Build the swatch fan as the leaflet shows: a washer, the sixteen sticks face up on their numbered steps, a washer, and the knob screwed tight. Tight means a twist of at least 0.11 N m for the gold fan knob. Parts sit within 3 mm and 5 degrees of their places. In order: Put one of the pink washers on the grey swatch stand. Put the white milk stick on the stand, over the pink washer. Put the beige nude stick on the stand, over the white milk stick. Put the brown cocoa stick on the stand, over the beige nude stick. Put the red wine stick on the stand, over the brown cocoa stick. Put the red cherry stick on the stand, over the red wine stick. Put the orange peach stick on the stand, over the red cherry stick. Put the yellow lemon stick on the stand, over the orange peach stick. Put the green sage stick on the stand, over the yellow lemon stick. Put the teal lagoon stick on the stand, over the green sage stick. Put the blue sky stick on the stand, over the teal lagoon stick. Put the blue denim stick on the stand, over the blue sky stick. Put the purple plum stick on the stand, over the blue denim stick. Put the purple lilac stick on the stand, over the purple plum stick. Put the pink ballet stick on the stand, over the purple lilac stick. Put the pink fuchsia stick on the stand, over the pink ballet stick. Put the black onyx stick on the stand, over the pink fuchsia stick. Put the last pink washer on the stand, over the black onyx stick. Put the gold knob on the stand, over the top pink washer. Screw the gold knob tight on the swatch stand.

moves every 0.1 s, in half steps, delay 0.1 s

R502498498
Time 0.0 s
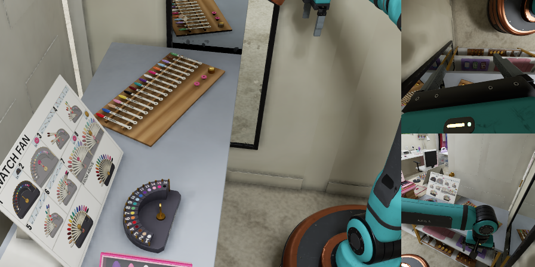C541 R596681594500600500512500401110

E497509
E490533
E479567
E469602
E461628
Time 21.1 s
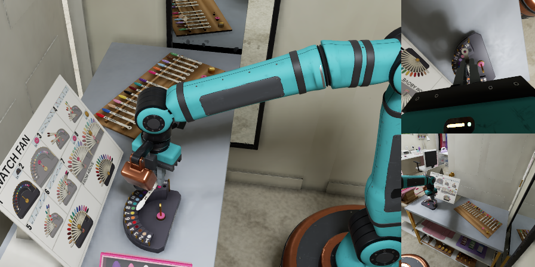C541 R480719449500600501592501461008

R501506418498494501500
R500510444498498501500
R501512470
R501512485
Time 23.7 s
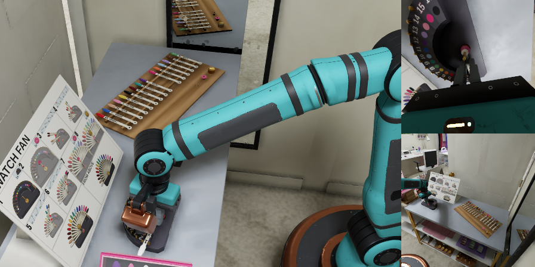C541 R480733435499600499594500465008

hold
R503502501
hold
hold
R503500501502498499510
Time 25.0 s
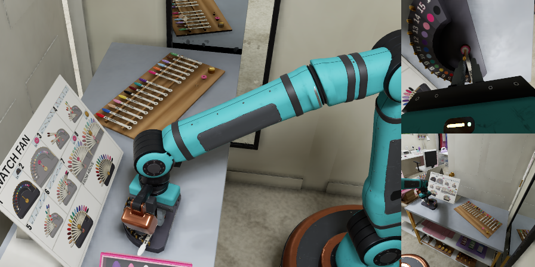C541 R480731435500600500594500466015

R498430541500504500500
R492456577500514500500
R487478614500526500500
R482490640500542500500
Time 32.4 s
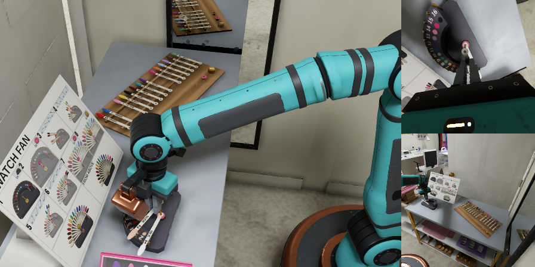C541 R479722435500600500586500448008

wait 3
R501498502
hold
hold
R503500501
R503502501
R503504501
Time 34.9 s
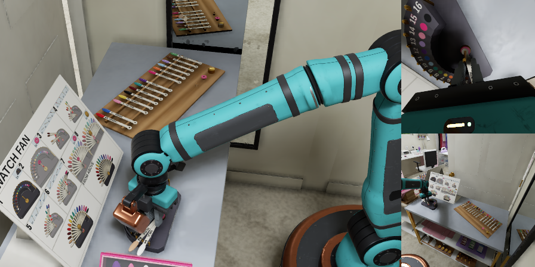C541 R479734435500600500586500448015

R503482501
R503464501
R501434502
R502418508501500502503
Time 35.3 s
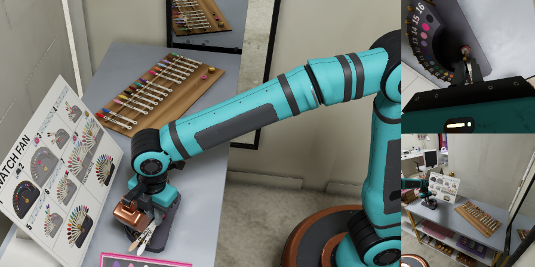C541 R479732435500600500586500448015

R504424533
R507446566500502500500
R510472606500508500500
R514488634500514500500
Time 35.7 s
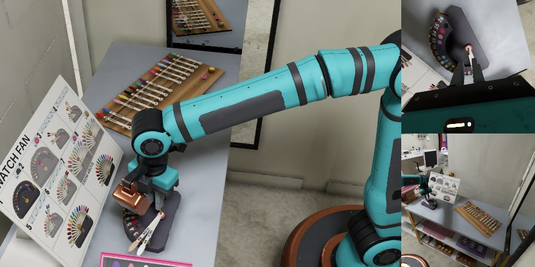C541 R479720440500600500586500448018

R517496652500520500500
R517496658500526500500
R517498661502534499500
R516498661502542499500
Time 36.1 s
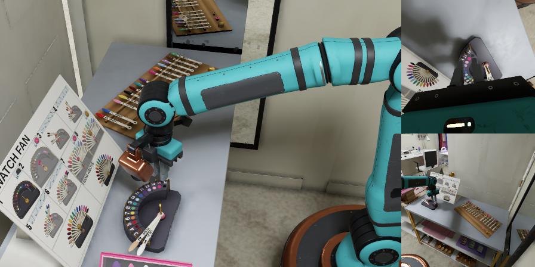C541 R481719463500600499580500440018

R517498661503546500500
R517498660503548500500
R518498661503550500500
R515498661503550500500
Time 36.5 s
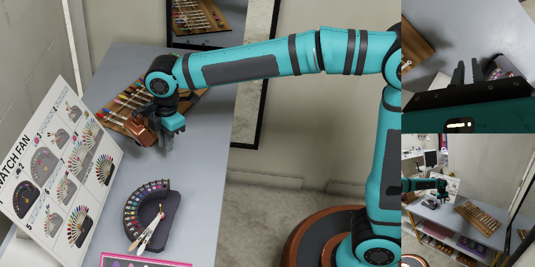C541 R484719490500600499562500422018

R516498661503550499500
R516498660502550501500
R518498660502552501500
R516498659502552501500
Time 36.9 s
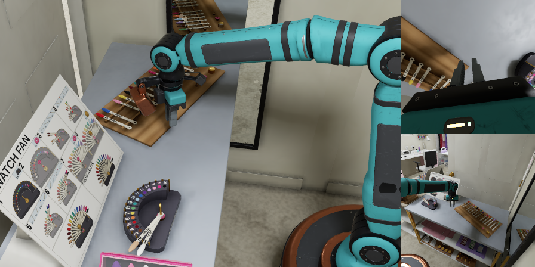C541 R486719518500600499537500407018

R517498660503550499500
R516498660502550499500
R515498660502550498500
R517498660502550500500
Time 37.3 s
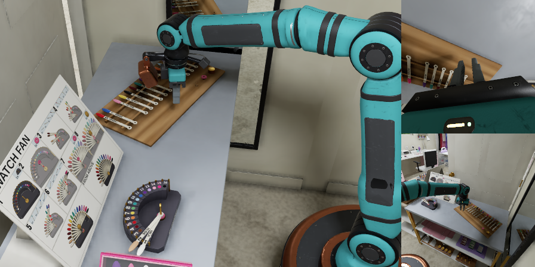C541 R489719545500600499508499400018

R517498660502550500500
R516498659502550500500
R516498659502548500500
R515498658502544500500
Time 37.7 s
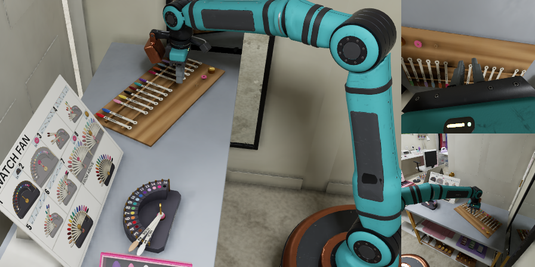C541 R491719572500600499479499402018

R515498660502538499500
R515498658502532499500
R515502652502524499500
R514508640503518501500
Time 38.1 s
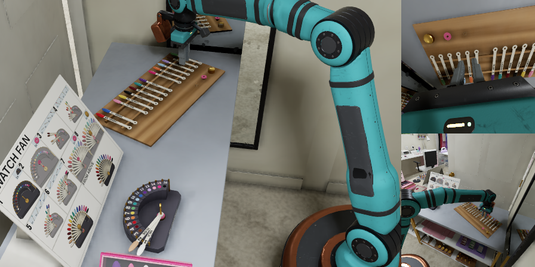C541 R493719599500600499457499410018

R512526604
R507542567
R504548530502502499500
R502540511
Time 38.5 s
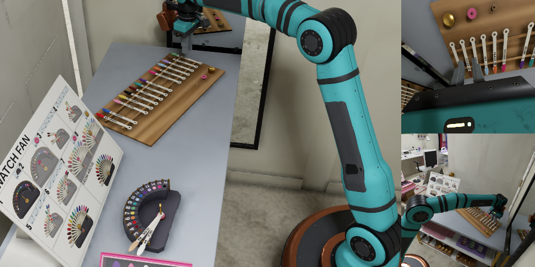C541 R495723619500600500450499414018

R501526502
hold
hold
hold
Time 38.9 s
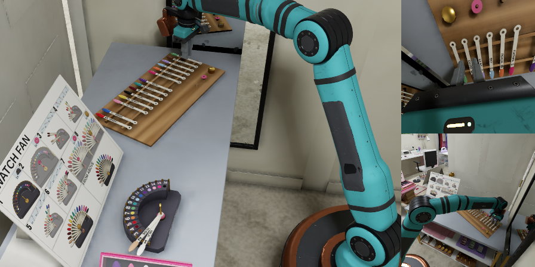C541 R495728620500600500449500414018

hold
hold
hold
R502496496
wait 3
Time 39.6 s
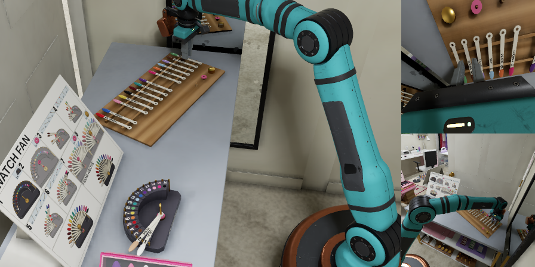C541 R495728620500600500449500414018

hold
R507506496
R514514492
R517530490
R516536491
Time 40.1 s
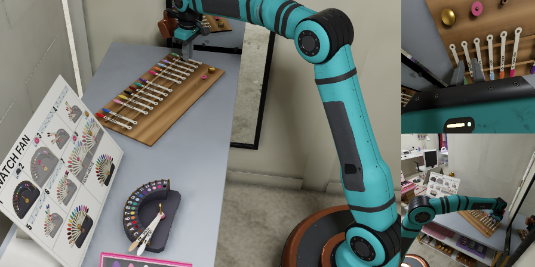C541 R496730619500600500449500414018

R512536493
R507524496
R503512498
R502502499500500500482
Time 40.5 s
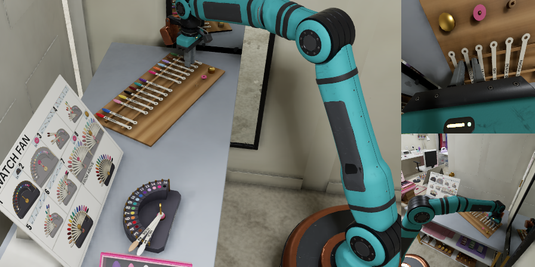C541 R498736618500600500449500414018

hold
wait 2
R502496499
R502484499
R502466496
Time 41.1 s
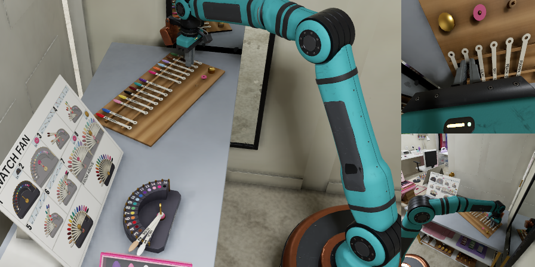C541 R498736618500600500449500414008

R501434490
R499410475501498502500
R496410442500494500500
R492426407500490500500
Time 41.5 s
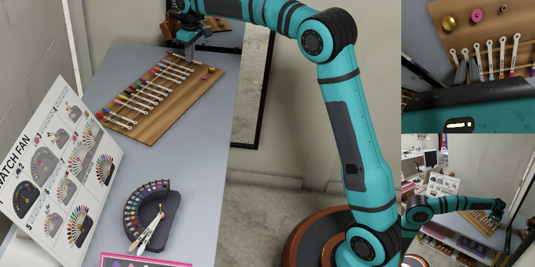C541 R498728617500600500449500414008

R488456375500484500500
R485478357500480500500
R485492347498474501500
R484496343498468501500
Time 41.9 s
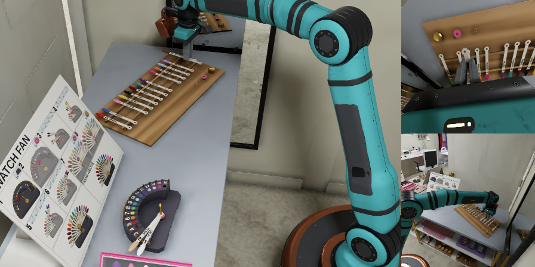C541 R495719596500600501458501409008

R486498343498464501500
R485496343498460501500
R486498343498458501500
R485496343498456500500
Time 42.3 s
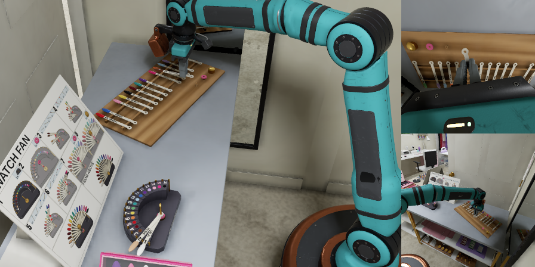C541 R493719573500600501475501403008

R484498342500456500500
R483496343500458500500
R483498343498458500500
R483496344498458500500
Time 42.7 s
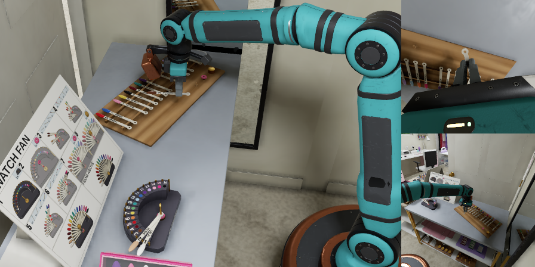C541 R490719547500600501501501400008

R484498343498456500500
R484496343498456502500
R486498342498456502500
R484496343498458501500
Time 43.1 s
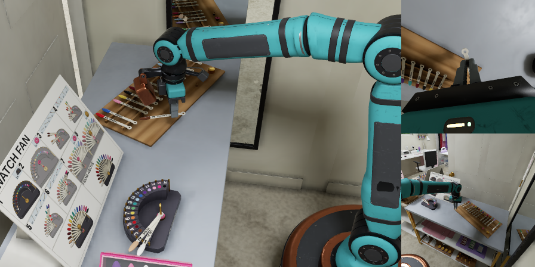C541 R487719520500600501526501403008

R483498342498458499500
R484498342498458499500
R484498344498458499500
R485496343499460502500
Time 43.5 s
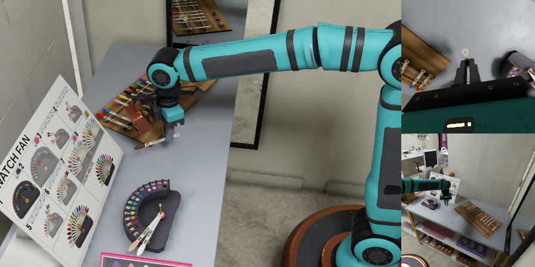C541 R484719494500600501549501413008

R483496342499464502500
R484498342499468502500
R484498342497474500500
R483498348497480500500
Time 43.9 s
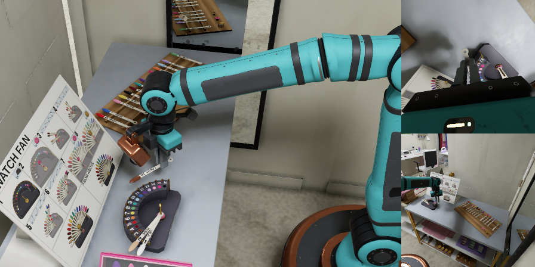C541 R481719464500600501568501427008

R484498362497486500500
R486500382
R490506413
R494510440
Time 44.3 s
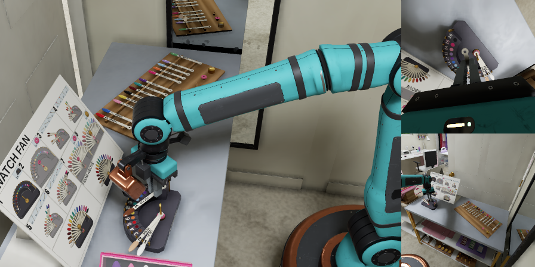C541 R478719442500600501574501433008

R497512467
R499512484
R500508494
hold
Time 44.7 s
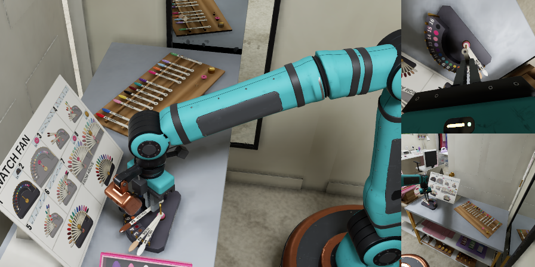C541 R478721436500600500574500433008

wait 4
R501498501
hold
hold
R501500501
R501502501500498500500
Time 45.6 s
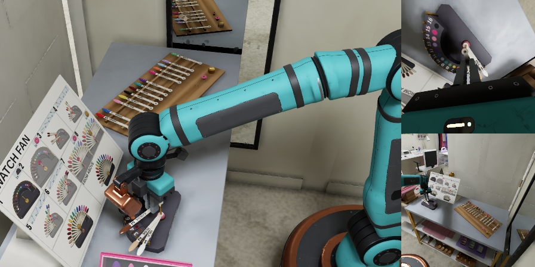C541 R478722436500600500574500433008

R501504501
R503508500
R503512500
R503518500
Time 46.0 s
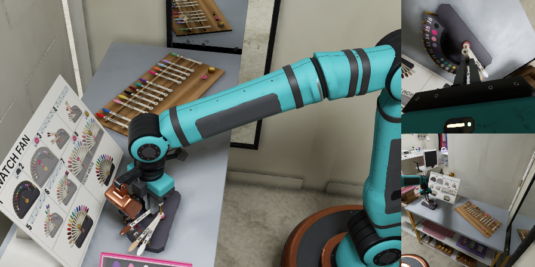C541 R478723436500600500574500433008

R501534501
R501546501
R501548501
R500546500
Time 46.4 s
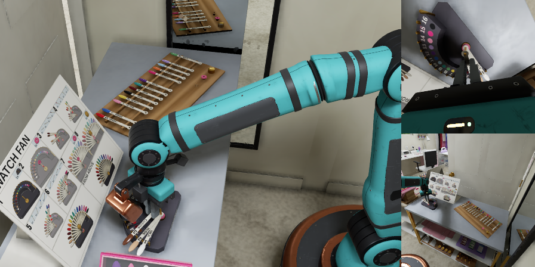C541 R478728436500600500574500433008

R501526501
hold
hold
hold
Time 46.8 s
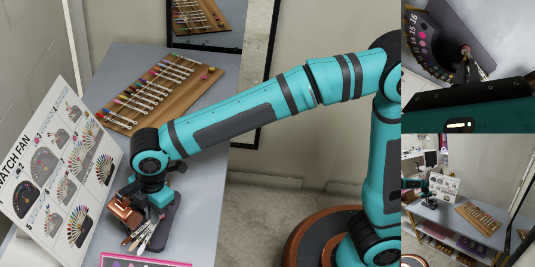C541 R478733436500600499574500433008

hold
R503500500501500499510
R503500500501500499507
hold
hold
